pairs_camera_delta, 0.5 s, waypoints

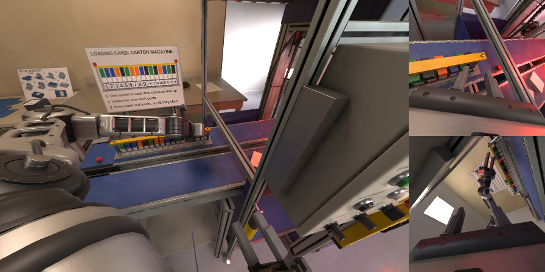R 90 182 283, -41 -74 53, -47 67 58, 57. L -17 -16 628, 38 6 92, 93 0 -38, 36. Base. Head 36 38. Camera 1372, 0 -79 -61

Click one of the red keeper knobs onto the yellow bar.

R: position x=+0 y=+0 z=+0 | L: position x=+38 y=+54 z=+3 rotation rx=+24.2 ry=+24.6 rz=+26.3 | base forward=+0 left=+0 turn_left=+0.0 | head pan=-0.1 tilt=+0.0
